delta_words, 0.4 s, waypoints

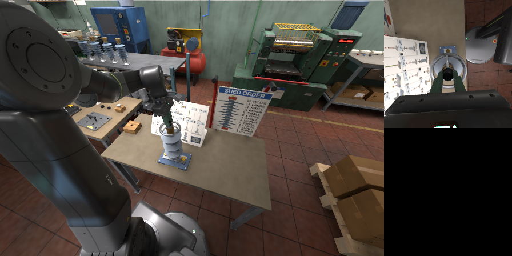R -113 425 466, 14 99 -4, -30 0 -95, 24. Base. Head -62 45. Camera 763, 0 71 71, 100 0 0

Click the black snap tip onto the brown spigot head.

R down 3 close 24 B500500500
